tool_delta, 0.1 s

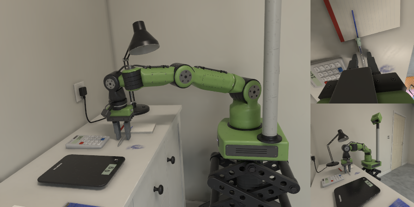R -157 377 959, 2 100 8, 98 0 -22, 30. Camera 394, -2 26 97, 100 8 0

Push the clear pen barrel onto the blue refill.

R500500499500500500479
